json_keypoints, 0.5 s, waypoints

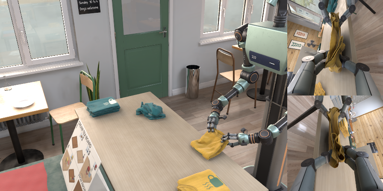R 410 -60 66, 67 67 -32, 43 1 90, 3, tips 0 -9 142, 12 11 145, -12 12 145. L 409 58 66, 68 -66 -32, -43 0 -90, 4, tips 0 10 143, 12 -11 145, -12 -11 145. Base. Camera 1360 1100 1035, -35 -83 -43, -92 40 -4
{"right": {"points": [330.4, -140.9, 105.1, 405.4, -60.3, 55.9, 415.4, -60.2, 77.1], "thumb": [0.0, -8.9, 142.4], "index": [11.5, 11.4, 145.2], "middle": [-11.5, 11.9, 145.4]}, "left": {"points": [327.9, 137.7, 105.0, 404.1, 58.3, 55.7, 414.3, 58.3, 77.1], "thumb": [0.0, 9.7, 142.8], "index": [11.5, -11.4, 145.4], "middle": [-11.5, -11.0, 145.4]}, "base": [0.0, 0.0, 0.000]}

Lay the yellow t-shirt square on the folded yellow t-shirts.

{"right": {"points": [367.4, -144.6, 186.9, 429.0, -60.8, 126.3, 441.2, -60.7, 142.2], "thumb": [0.0, 7.2, 134.0], "index": [11.5, -4.4, 138.1], "middle": [-11.5, -3.3, 139.0]}, "left": {"points": [365.8, 142.0, 187.5, 428.5, 59.3, 126.3, 440.8, 59.4, 142.1], "thumb": [0.0, -7.3, 133.7], "index": [11.5, 4.7, 138.2], "middle": [-11.5, 4.7, 138.4]}, "base": [0.1, -0.1, 0.000]}
